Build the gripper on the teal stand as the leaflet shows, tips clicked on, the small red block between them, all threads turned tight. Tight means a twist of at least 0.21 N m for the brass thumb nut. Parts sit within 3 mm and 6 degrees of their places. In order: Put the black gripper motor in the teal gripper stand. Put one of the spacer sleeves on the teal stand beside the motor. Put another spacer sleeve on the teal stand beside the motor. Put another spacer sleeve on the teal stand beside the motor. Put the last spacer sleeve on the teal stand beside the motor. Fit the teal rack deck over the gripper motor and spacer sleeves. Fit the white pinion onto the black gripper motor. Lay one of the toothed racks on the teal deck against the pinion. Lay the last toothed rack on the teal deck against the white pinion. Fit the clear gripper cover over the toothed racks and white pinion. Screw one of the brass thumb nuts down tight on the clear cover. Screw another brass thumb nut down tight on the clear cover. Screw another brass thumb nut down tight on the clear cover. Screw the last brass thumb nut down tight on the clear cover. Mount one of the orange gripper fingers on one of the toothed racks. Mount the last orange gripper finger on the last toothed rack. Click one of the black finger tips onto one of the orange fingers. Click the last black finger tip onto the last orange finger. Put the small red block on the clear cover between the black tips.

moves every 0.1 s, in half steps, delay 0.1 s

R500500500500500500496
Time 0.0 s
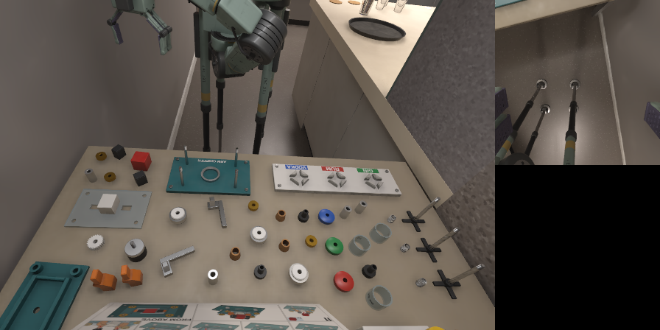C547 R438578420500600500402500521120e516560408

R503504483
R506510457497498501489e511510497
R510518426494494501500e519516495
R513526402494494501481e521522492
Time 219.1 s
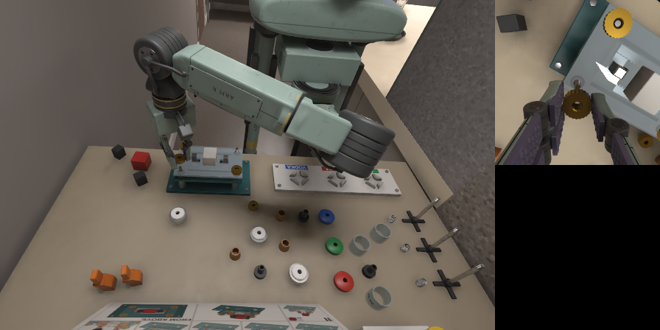C547 R470613355501600499585500552026e554570327

R500524500
R500516500
R500514500
hold
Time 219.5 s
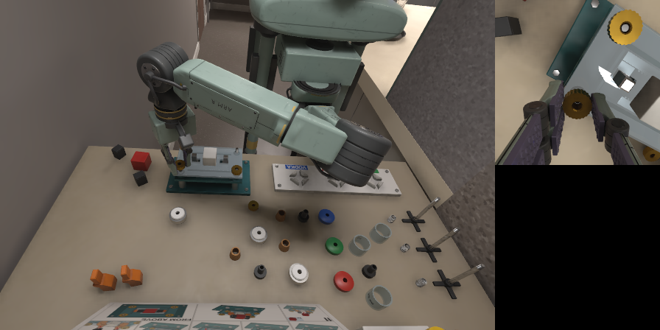C547 R470619355500600500585500552026e554574326

hold
R498502499500528500490
R498502499500560500500
R498504499500586500500e486542484
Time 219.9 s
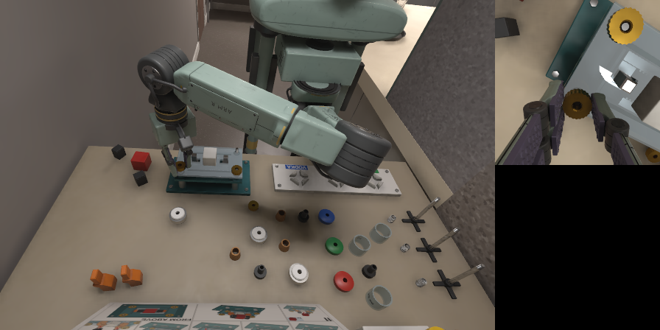C547 R470620355500600500589500546026e553575325

R498504499500604500500
R498504499500612500500e491524492
R498504499502614501500
R498504499502612501500e501504498
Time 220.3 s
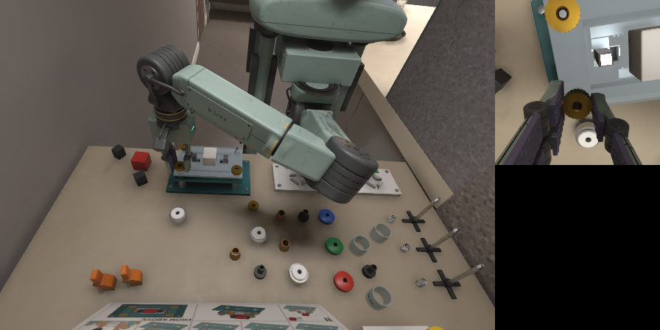C547 R470620355500600500597500477026e551581323

R498504499500616500500e502496501
R500504500499616502500e503494502
R500504500502614501500e501506498
R500504500502616501500e500502500
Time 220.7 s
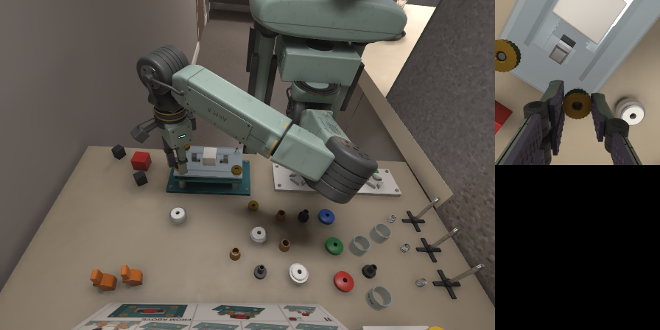C547 R470620355500600500550500413026e551582323

R500504500500612500500e502498501
R500504500500614500500e500500500
R500504500502614501500e501504498
R500504500500614500500e499506497
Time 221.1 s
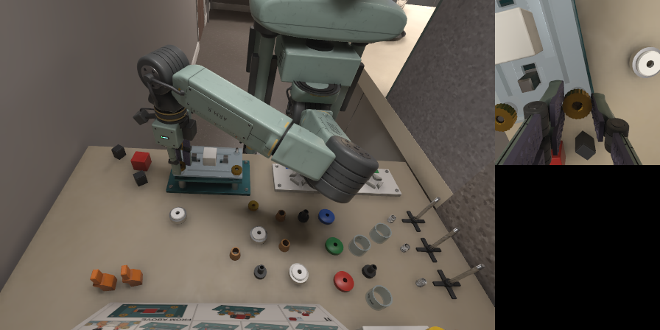C547 R470620355500600500469500405026e551582323

R500504500500614500500e502496501
R500504500500616500500e498506499
R500504500500614500500e500502500
R500504500500614500500e500502500
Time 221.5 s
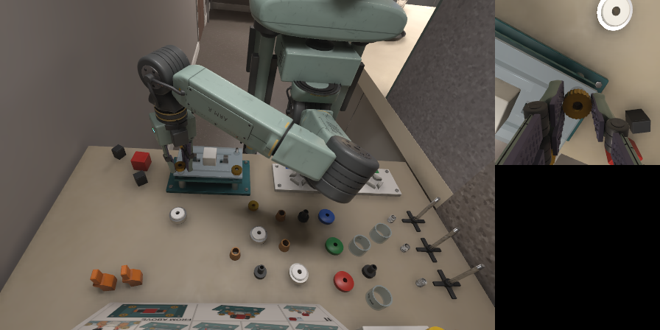C547 R470620355500600500409500459026e551582322

R500504500500616500500e502496501
R500504500500616500500e499506497
R500504500500612500500e501502498
R500504500500612500500e502496501
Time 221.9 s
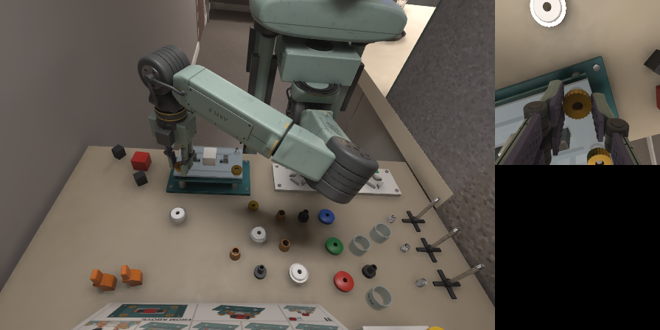C547 R470620355500600500408500540026e551582322

R501504498500614500500e500502500
R501504498500614500500e495514497
R501504498500612500500e498506499
R500504500500596500500
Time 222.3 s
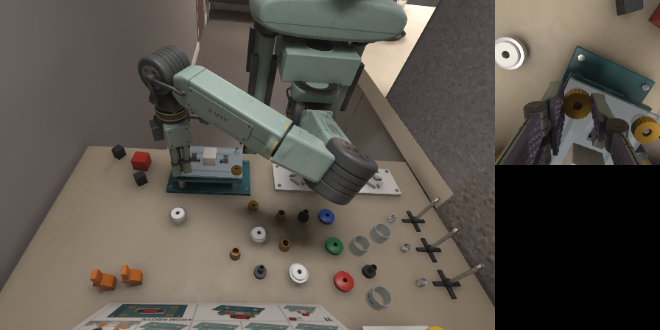C547 R470620355500600500466500594026e551583322

R500504500500576500510
R500504500500544500509
R498502499500518500500
hold
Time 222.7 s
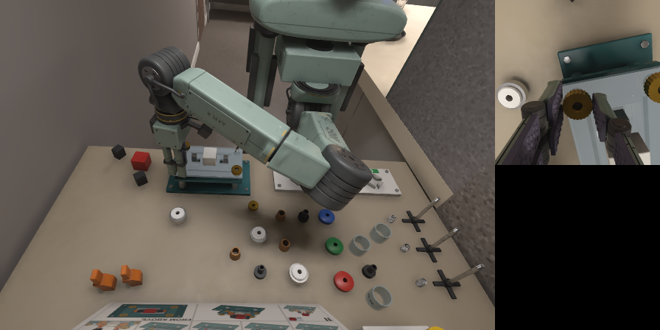C547 R470620355500600500520500598032e549586321

R500500500500496500500
R500500500500472500500
R500500500500444500500e512472507
R500498500500418500500
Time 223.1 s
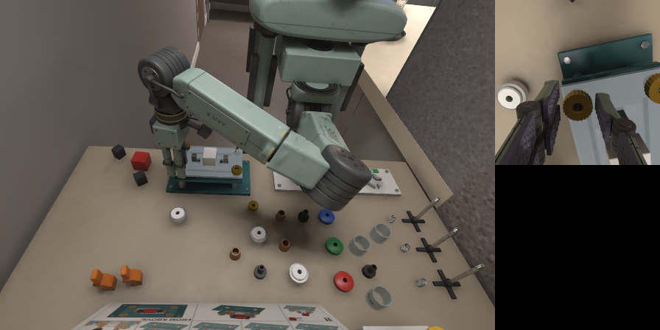C547 R470620355500600500518500598035e550585322

R500498500500398500500
R501500498500390500500
R501500498500390500500
R500500500500388500500e508478510
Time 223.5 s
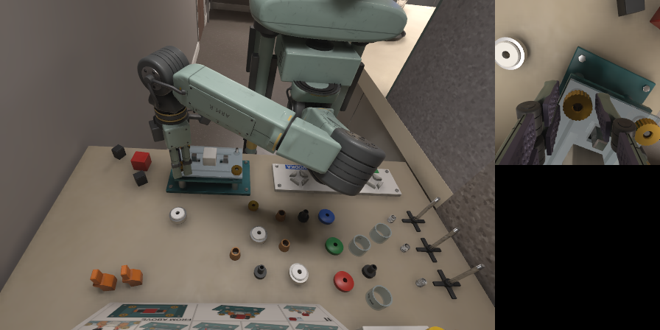C547 R470620355500600500447500585035e553576324

R500498500500388500500e502498501
R500500500500388500500e500500500
R500500500500390500500e499504497
R500500500500388500500e500500500
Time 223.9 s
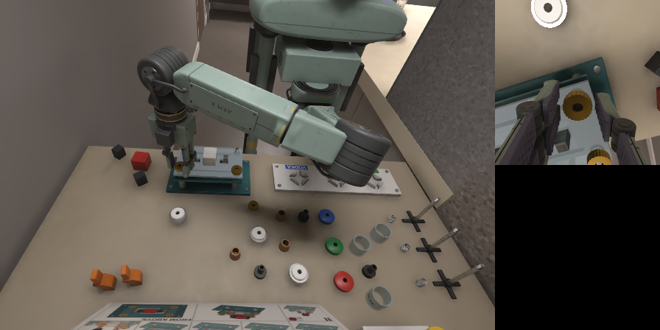C547 R470620355500600500402500520035e554573326

R500500500500390500500e500502500
R500498500500388500500e498504499
R500498500500390500500e500498500
R500500500500388500500e498502499
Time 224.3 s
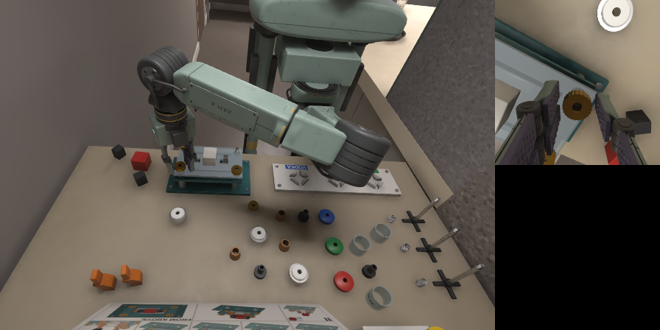C547 R470620355500600500419500441035e554574326

R500500500500390500500e500500500
R500500500500386500500e500502500
R500500500500386500500e498502499
R500500500500388500500e500500500
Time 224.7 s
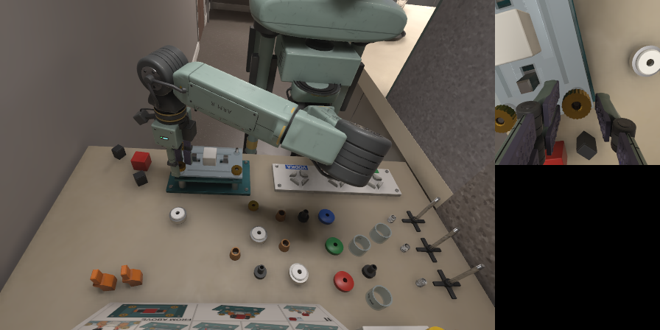C547 R470620355500600500488500401035e554574326

R500500500500390500500e498504499
R500500500500388500500e502492504
R500500500500388500500e499496502
R500500500498390499500e499496502
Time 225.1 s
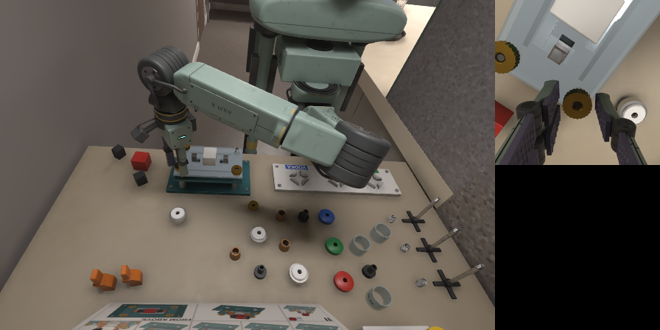C547 R470620355500600501565500424035e554574326

R500502500500390500500e497500501
R500500500500390500500e498502499
R500500500500388500500e502498501
R500500500500386500500e498504499
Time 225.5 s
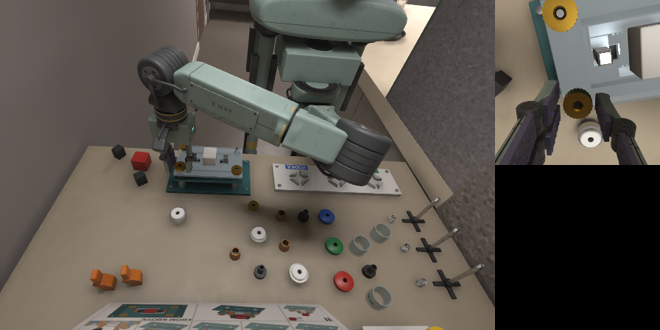C547 R470620355500600500600500494035e554573326

R500500500500390500483e502494504
R500500500500408500500
R500498500500428500500
R500498500500460500500
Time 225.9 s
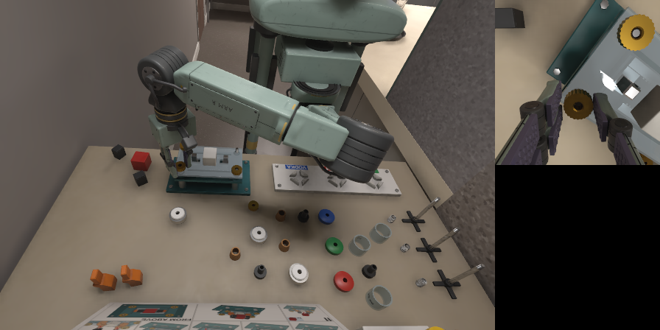C547 R470620355500600500575500566028e555571327

R498498499500486500500
hold
hold
R498498499502530501500
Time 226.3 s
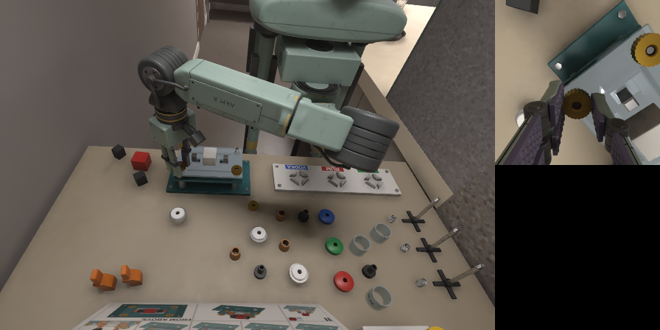C547 R470620355501600500561500579026e556568328

R498498499502564501490e490534482
R498498499500592500500
R497498501500610500500
R499498502502622501500e479558477
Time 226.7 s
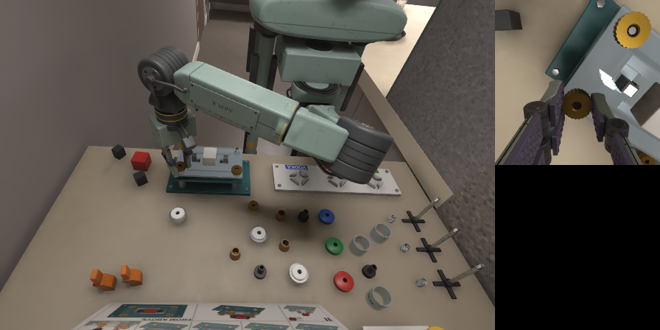C547 R470620355500600500587500550026e554573326

R499498502502622501500e483550482
R499498502502620501500e493522493
R499498502500620500500e500500500
R499498502500622500500e498502499
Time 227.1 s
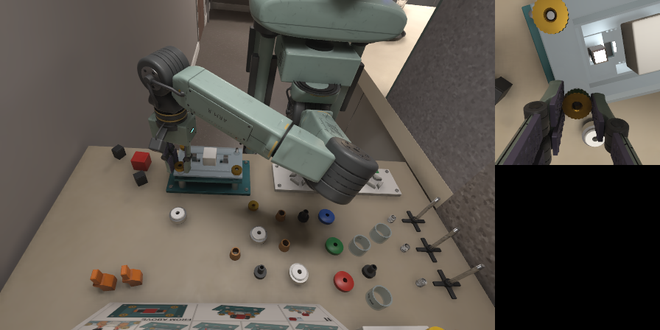C547 R470620355500600500594500466026e551582323

R500498500502622501500e502498501
R502498501502620501500e500502500
R502498501500620500500e502498501
R502498501500620500500e500498500
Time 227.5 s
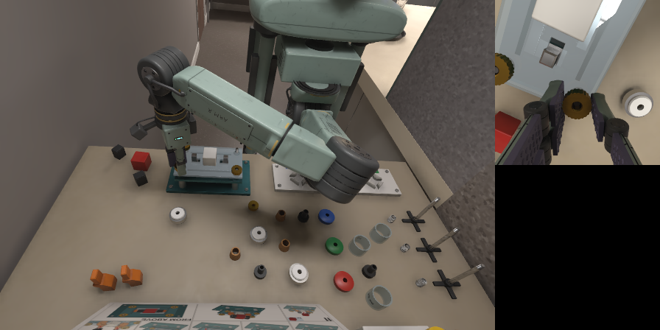C547 R470620355500600500533500406026e551582323

R502498501500618500500e498502499
R502498501500620500500e502496501
R503498499501620498500e498504499
R503498499500622500500e500502500
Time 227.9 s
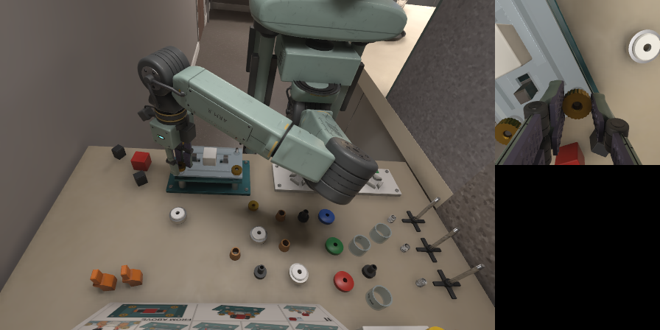C547 R469620355500600500449500414026e551582323

R503498499500622500500e497508498
R501498498500618500500e500498500
R501498498500616500500e500498500
R501498498500620500500e502496501
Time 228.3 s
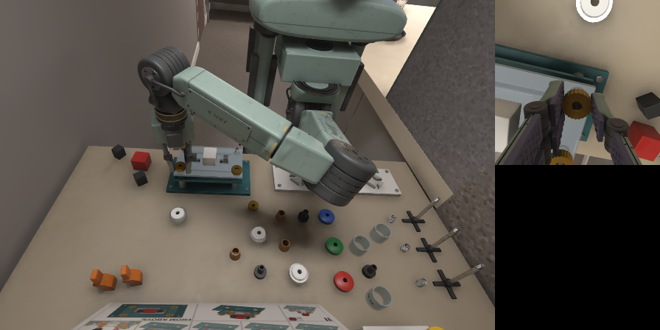C547 R470620355500600501401500485026e551583322

R501498498500618500500e501496503
R501498498500618500500e500502500
R501498498499620502500e502496501
R499498497499618502500e499506497
